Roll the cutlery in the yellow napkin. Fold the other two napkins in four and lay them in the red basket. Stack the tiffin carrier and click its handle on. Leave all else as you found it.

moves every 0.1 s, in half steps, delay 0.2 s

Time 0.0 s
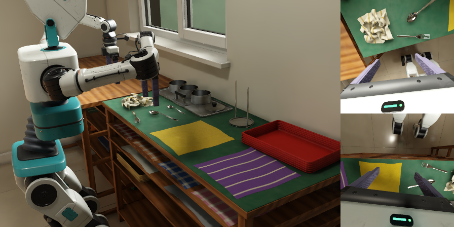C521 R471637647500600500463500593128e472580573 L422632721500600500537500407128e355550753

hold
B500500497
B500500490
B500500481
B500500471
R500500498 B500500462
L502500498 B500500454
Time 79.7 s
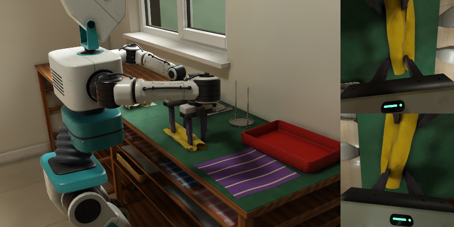C521 R518677618500600499588501548051e523595545 L501676654500600500412500452052e448597706

hold
R502500500500500500497 L502500500500500500497
hold
R500500500500500500497 L500500500500500500497
hold
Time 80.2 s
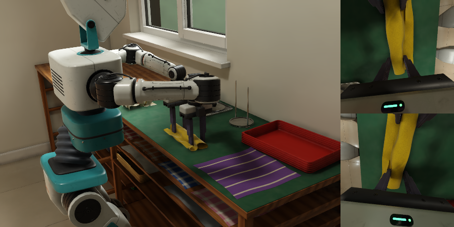C521 R518677618500600499588500548046e523595545 L501676654500600500412500452046e448597706

R500500500500500500497 L500502500500500498497
hold
R500500500500500500497 L500502502500500500497
hold
R500502500500500500497 L500502500
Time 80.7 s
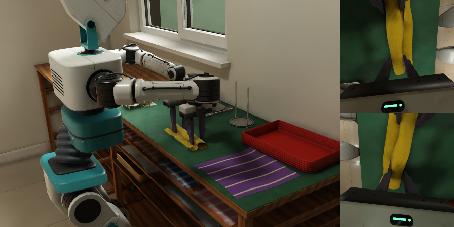C521 R518677618500600499588500548038e523595545 L501676654500600500412500452040e448597706

hold
R500502500500500500497
L500500500500500500497
R500500500500500500497
L500500500500500500497
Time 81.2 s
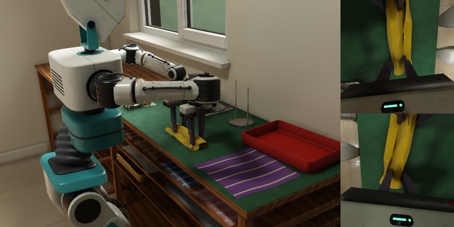C521 R518677618500600499588500548033e523595545 L501677654500600500412500452035e448597706

R500500500500500500497
L502500500500500500497
R500500500500500500497
L500500500500500500497
R500500500500500500497
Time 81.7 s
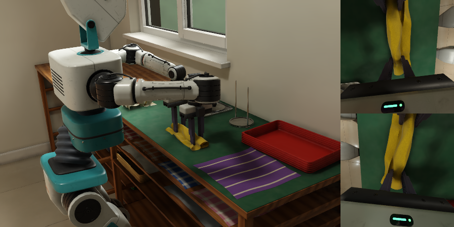C521 R518677618500600499588500548027e523595545 L501676654500600500412500452029e448597706

L500500500500500500497
hold
L500500500500500500497
hold
L500500500500500500497
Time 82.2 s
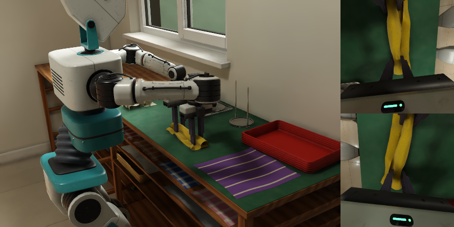C521 R518677618500600499588500548026e523595545 L501676654500600499412500452021e448597706

hold
L502500500500500500497
hold
L500502500
Le500494500
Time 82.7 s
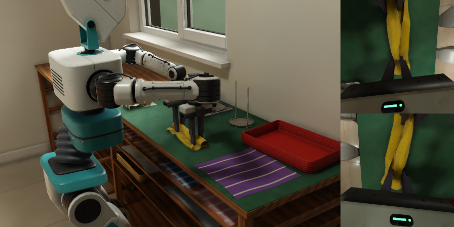C521 R518677618500600499588500548026e523595545 L501676654500600499412499452019e448597706

hold
R500502500
hold
hold
hold
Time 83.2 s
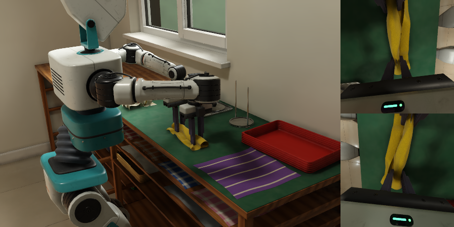C521 R518677618500600499588500548026e523595545 L501676654500600499412500452019e448596706

R502496500 L500496500
R504492501 L502492502
R505486503 L503486503
R505482503502500500500 L503482503502500498500
R507480504 L505480503
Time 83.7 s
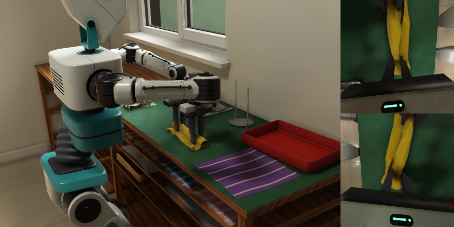C521 R518676619500600499588500548026e523595545 L501675654500600499412499452018e448596706

R509478504 L505478503
R511478505 L507480504
R511480507500502500500 L507482504
R511482507 L509482504
R513482507 L511482507
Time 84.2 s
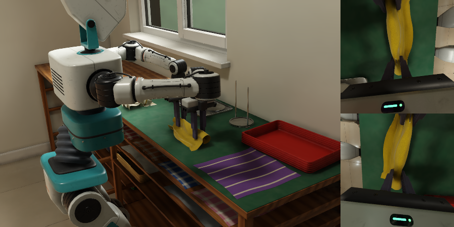C521 R520670620500600500588500548026e523592545 L503670655501600500412501452018e448593706

R515482507 L513482507
R515484507 L513482507
R513486507 L511486507
R513488507 L509490506
R509492504 L507492504
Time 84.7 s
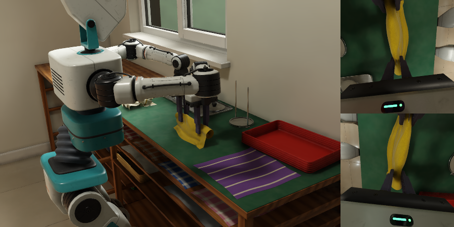C521 R524665622500600500588500548026e523591547 L506665657500600500412501452018e449591705

R507496504 L505494503
hold
hold
hold
hold
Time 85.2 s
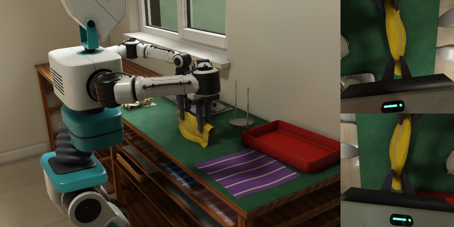C521 R526664623500600500588500548026e523590548 L507664658500600500412501452019e449591705

hold
hold
hold
hold
hold
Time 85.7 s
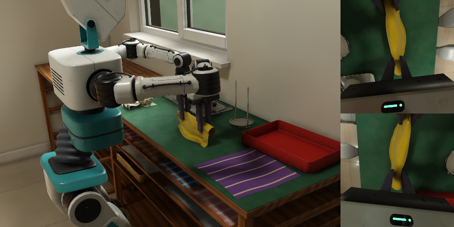C521 R526664623500600500588500548026e523590548 L507664658500600501412501452019e449591705

hold
hold
hold
R497498497 L495500497
R491498494 L489500493
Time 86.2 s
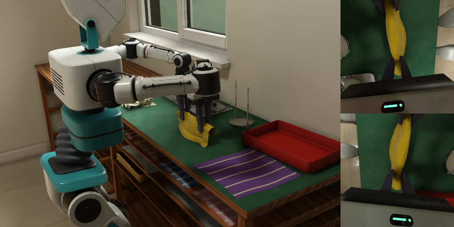C521 R526664623500600500588500548026e523590548 L507664658500600501412501452019e449591705

R485500493 L484498490
R484500490 L478498489
R480500489 L476500488500502502500e495492505
R480500489e499494487 L478502487
R480506489e498490489 L478508487
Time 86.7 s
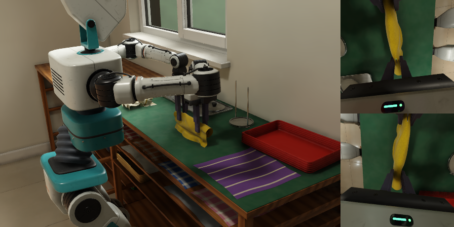C521 R522664621500600500588500548026e523590546 L503664655501600500412501452019e448591706

R480512489e499498494 L478512487498500502500
R480518489500500500500 L480518489
R482520490 L482520490
R482524490500500502500 L480524489499500504500
R482522490497500505500 L480524489497500505500
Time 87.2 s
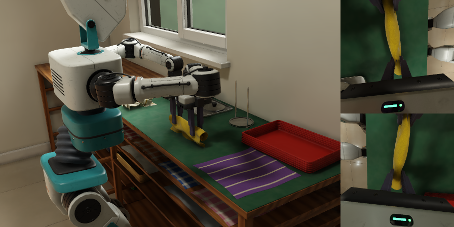C521 R517667618500600500588500548026e522590544 L498667652500600500412499452019e447590707

R482524490496502507500 L482524490496502507500
R483522492496502507500 L483522492496502507500
R491514494496500507500 L489514493496500507500
R495508497496500509500 L495508497494500509500
R496504499496500509500 L497502497494500509500
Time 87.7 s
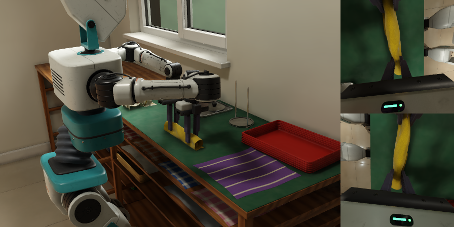C521 R512673615495600497588506548026e522593543 L493673650494600497412493452019e447595707

R498502500494500509500 L497502497494500509500
R498500500494500509500 L498502498496502509500
R498502500496500509500 L498502500495500511500
R500502500496502509500 L498502500494500509500
R500502500496502509500 L498502500494502509500
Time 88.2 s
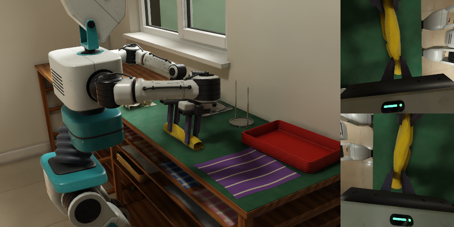C521 R511674615486599492586516548026e523595546 L492674649485599492413483453019e448597706

R500500500496500509500 L500500500496500509500
R500500500494500509500 L500500500496500509500
R502500500494500507500 L500500500496500509500
R503500503496500507500 L502500500494500509500
R506500501496502509500 L504500501494502509500
